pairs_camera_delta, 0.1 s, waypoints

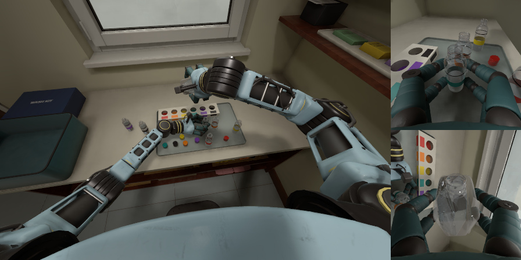R -5 -165 474, -30 -27 91, -23 -91 -34, 50, tips 19 -33 131, 19 33 131, -19 33 131, -19 -33 131. L 53 -31 688, 89 -12 44, 36 77 -52, 23, tips 18 19 130, 19 -20 130, -19 -21 131, -19 21 130. Base. Head -8 56. Camera 602, 0 -56 -83

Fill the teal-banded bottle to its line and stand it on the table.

R: position x=-1 y=+17 z=+23 rotation rx=+3.9 ry=+3.5 rz=-2.4 grip=-15 thumb thumb_x=+0 thumb_y=+19 thumb_z=-4 index index_x=+0 index_y=-27 index_z=-8 middle middle_x=+0 middle_y=-28 middle_z=-8 ring ring_x=+0 ring_y=+28 ring_z=-8 | L: position x=-78 y=-23 z=-108 rotation rx=-2.1 ry=-12.8 rz=-14.6 grip=-14 thumb thumb_x=+0 thumb_y=-16 thumb_z=-6 index index_x=+0 index_y=+25 index_z=-10 middle middle_x=+0 middle_y=+24 middle_z=-10 ring ring_x=+0 ring_y=-24 ring_z=-10 | base forward=+0 left=+0 turn_left=+0.0 | head pan=-0.3 tilt=-0.3
